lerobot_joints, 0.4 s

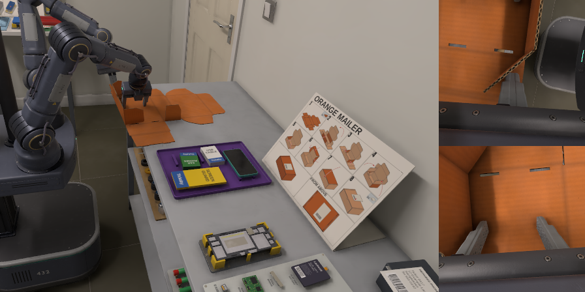R joints -23 28 3 99 6 53 -72, 421 20 798, -3 43 -90, 100 8 0, 75. L joints 16 1 25 121 -3 51 -75, 359 149 808, 14 -33 -93, -99 -12 -11, 0. Torso joints 285. Base. Camera 229 -1300 1479, 35 76 -54, 93 -34 12
{"right_j1.pos": -23.4, "right_j2.pos": 27.9, "right_j3.pos": 2.5, "right_j4.pos": 99.1, "right_j5.pos": 5.6, "right_j6.pos": 52.5, "right_j7.pos": -72.0, "right_grip.pos": 68, "left_j1.pos": 16.4, "left_j2.pos": 0.6, "left_j3.pos": 25.5, "left_j4.pos": 120.6, "left_j5.pos": -2.7, "left_j6.pos": 50.8, "left_j7.pos": -75.1, "left_grip.pos": 0, "t1.pos": 284.7, "forward.pos": 0.0, "left.pos": 0.0, "turn_left.pos": 0.0}

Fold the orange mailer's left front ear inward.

{"right_j1.pos": -23.4, "right_j2.pos": 28.4, "right_j3.pos": 2.4, "right_j4.pos": 99.5, "right_j5.pos": 5.5, "right_j6.pos": 51.9, "right_j7.pos": -72.1, "right_grip.pos": 69, "left_j1.pos": 8.2, "left_j2.pos": 13.9, "left_j3.pos": 28.7, "left_j4.pos": 110.7, "left_j5.pos": -9.1, "left_j6.pos": 55.7, "left_j7.pos": -61.1, "left_grip.pos": 0, "t1.pos": 284.1, "forward.pos": 0.1, "left.pos": 0.0, "turn_left.pos": 0.0}
